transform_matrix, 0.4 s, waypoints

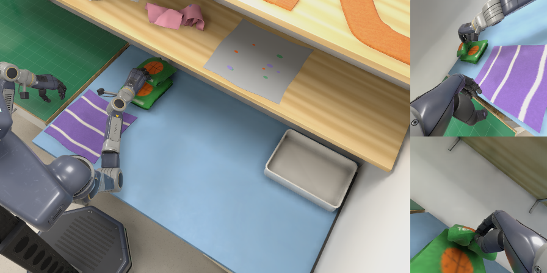R 698 20 912, 71 8 -70, 69 8 72, 0, tips 14 47 121, 17 60 126, 3 56 125, -13 51 121, -28 52 109. L 411 262 908, 0 0 -100, -82 57 0, 37, tips 14 -21 124, 21 -73 125, 4 -73 125, -13 -73 122, -28 -76 109. Base. Camera -144 -703 2224, 47 21 -86, 50 -87 6
right matrix: -0.117 0.694 0.711 0.698 0.993 0.082 0.084 0.020 0.000 0.716 -0.699 0.912; gripper: 0.000; thumb: 0.014 0.047 0.121; index: 0.017 0.060 0.126; middle: 0.003 0.056 0.125; ring: -0.013 0.051 0.121; little: -0.028 0.052 0.109
left matrix: -0.566 -0.824 0.005 0.411 -0.824 0.566 0.004 0.262 -0.006 -0.002 -1.000 0.908; gripper: 0.037; thumb: 0.014 -0.021 0.124; index: 0.021 -0.073 0.125; middle: 0.004 -0.073 0.125; ring: -0.013 -0.073 0.122; little: -0.028 -0.076 0.109
base: 0.000 0.000 0.000

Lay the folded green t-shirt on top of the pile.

right matrix: -0.119 0.721 0.683 0.657 0.993 0.085 0.084 0.020 0.003 0.688 -0.726 0.887; thumb: 0.020 0.073 0.106; index: 0.020 0.036 0.116; middle: 0.004 0.046 0.120; little: -0.028 0.053 0.109
left matrix: -0.566 -0.824 0.005 0.411 -0.824 0.566 0.005 0.262 -0.007 -0.002 -1.000 0.908; thumb: 0.015 -0.021 0.124; ring: -0.013 -0.074 0.122
